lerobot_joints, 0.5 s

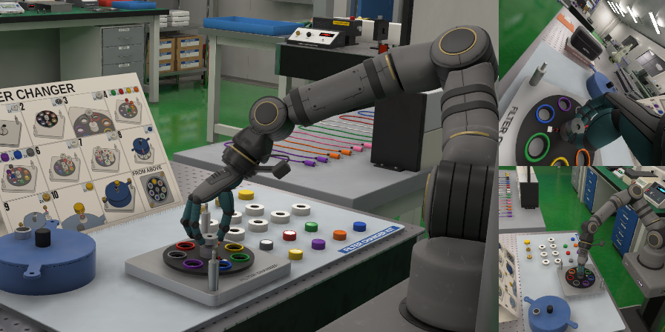R joints 69 51 75 112 -27 35 -46, 476 31 78, -1 -1 -100, 54 84 -1, 21, tips 11 22 104, 20 55 105, 6 56 104. Torso joints 501. Base. Camera -357 995 537, 60 -76 -26, -78 -63 4
{"j1.pos": 68.9, "j2.pos": 50.5, "j3.pos": 74.7, "j4.pos": 112.0, "j5.pos": -27.2, "j6.pos": 35.1, "j7.pos": -46.5, "grip.pos": 26, "thumb_x.pos": 10.7, "thumb_y.pos": 22.3, "thumb_z.pos": 104.4, "index_x.pos": 20.3, "index_y.pos": 55.0, "index_z.pos": 105.1, "middle_x.pos": 5.7, "middle_y.pos": 55.9, "middle_z.pos": 104.4, "t1.pos": 501.0, "forward.pos": 0.0, "left.pos": 0.0, "turn_left.pos": 0.0}

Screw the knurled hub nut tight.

{"j1.pos": 49.8, "j2.pos": 17.2, "j3.pos": 51.5, "j4.pos": 126.5, "j5.pos": -17.8, "j6.pos": 7.6, "j7.pos": -2.3, "grip.pos": 7, "thumb_x.pos": 16.6, "thumb_y.pos": 40.3, "thumb_z.pos": 99.4, "index_x.pos": 19.3, "index_y.pos": 46.8, "index_z.pos": 103.0, "middle_x.pos": 5.5, "middle_y.pos": 49.8, "middle_z.pos": 102.2, "t1.pos": 500.8, "forward.pos": 0.1, "left.pos": 0.1, "turn_left.pos": 0.0}
